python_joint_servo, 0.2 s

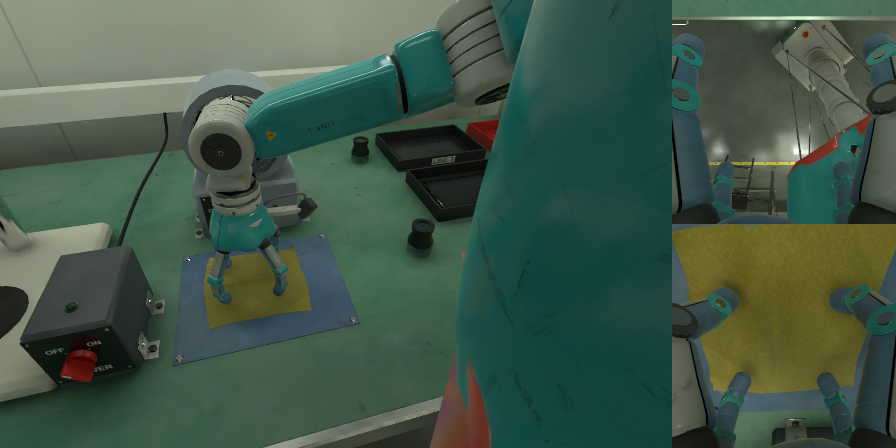R joints 27 46 -49 86 -127 74 128, 412 -336 23, 1 1 -100, 4 100 1, 85, tips 0 -49 123, 49 0 123, 0 49 123, -49 0 123. L joints 113 24 -64 85 -66 101 -1, 353 -33 531, 0 0 -100, 0 -100 0, 126, tips 0 73 123, 73 0 123, 0 -73 123, -73 0 123. Torso joints 601. Camera 119 -75 408, 39 -68 -62, -87 -50 0
right.servo_j([0.474, 0.811, -0.850, 1.503, -2.212, 1.297, 2.238])
right.gripper.move(0.085)
right.move_thumb(0.000, -0.049, 0.123)
right.move_index(0.049, 0.000, 0.123)
right.move_middle(0.000, 0.049, 0.123)
right.move_ring(-0.049, 0.000, 0.123)
left.servo_j([1.975, 0.424, -1.121, 1.482, -1.159, 1.768, -0.014])
left.gripper.move(0.126)
left.move_thumb(0.000, 0.073, 0.123)
left.move_index(0.073, 0.000, 0.123)
left.move_middle(0.000, -0.073, 0.123)
left.move_ring(-0.073, 0.000, 0.123)
torso.move(0.601)

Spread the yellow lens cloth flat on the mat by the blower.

right.servo_j([0.470, 0.796, -0.856, 1.475, -2.222, 1.278, 2.228])
right.gripper.move(0.086)
right.move_index(0.050, 0.000, 0.123)
right.move_middle(0.000, 0.050, 0.123)
